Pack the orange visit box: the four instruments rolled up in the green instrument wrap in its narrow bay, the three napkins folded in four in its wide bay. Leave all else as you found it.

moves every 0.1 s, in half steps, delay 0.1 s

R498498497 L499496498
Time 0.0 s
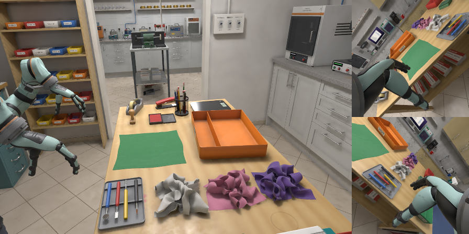C525 R425583365500600500599500514081t513490603i518589604m503590605e381559292 L390587466500600500401500486081t513510603i518411604m503410605e320583506

R496490498 L496490498e502494499
R493474497e489474502 L493474497e494478499
R491456496501500497500e481452503 L491458496501500497500e491458496
R491444496e479444504 L491446496e492448495
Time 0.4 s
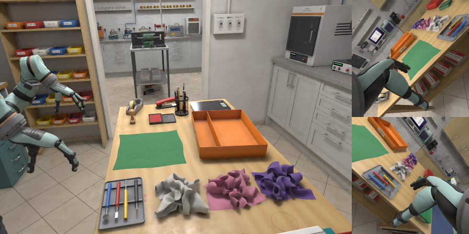C525 R425579364500600500599500514081t513490603i518589604m503590605e379556292 L390584466500600500401500486081t513510603i518411604m503410605e319580505

R493444497e481446507 L493442497e500450496
R499454498e485452507 L499452498e501456494
R502460499e488456508 L503460498e500458496
R503462498e489458505 L502462499e496458498
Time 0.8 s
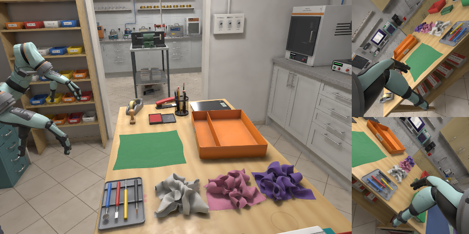C525 R424568364501600500599499514081t513490603i518589604m503590605e374544293 L389572466501600500401501486081t513510603i518411604m503410605e317569504

R501462497e489458505 L499462498e495456496
R499462498e490458506 L498460497e495456496
R499464498e491458508 L501462497e500458496
R502474499e493462507 L503472498e498460497
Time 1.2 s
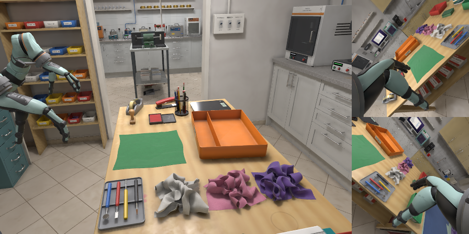C525 R424559364501600500599499514081t513490603i518589604m503590605e371534294 L389564466501600500401501486081t513510603i518411604m503410605e316559503

R504490500501500502500e498474504 L504486500501500502500e496470498
L502496499
R501500497500500500500
hold
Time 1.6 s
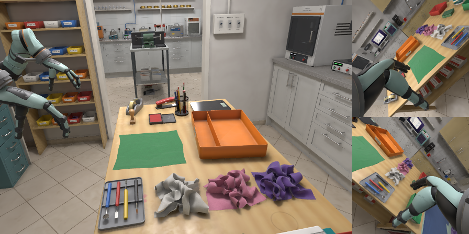C525 R425558365500600500599500514081t513490603i518589604m503590605e370527295 L390562466500600500401500486081t513510603i518411604m503410605e314552503

hold
R496492498 L496494498
B501503500
B505510500
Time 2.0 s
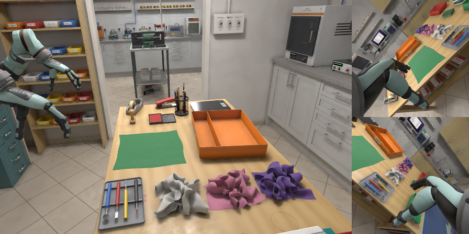C525 R426558365500600500599500514081t513490603i518589604m503590605e370528295 L391562466500600500401500486081t513510603i518411604m503410605e314553503

B511519500
B517528500
B521537500
B525545500
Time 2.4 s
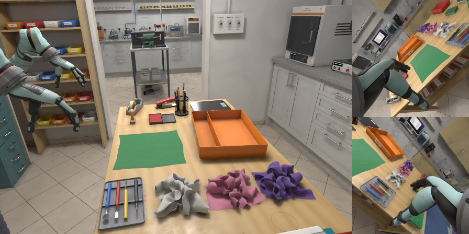C525 R430558374500600500599500514081t513490603i518589604m503590605e374528303 L395562476500600501401500486081t513510603i518411604m503410605e318553511

B529551500
L494496502 B531554500
B531556500
B532557500
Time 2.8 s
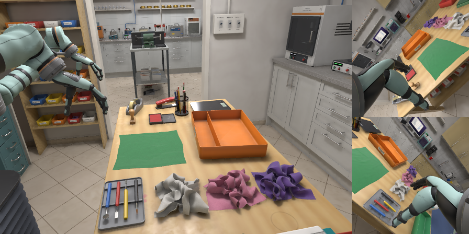C525 R439558399500600500599500514081t513490603i518589604m503590605e383528326 L404562501500600500401500486081t513510603i518411604m503410605e327553534

B532556500
B530552500
B527548500
R495496492 B523542500
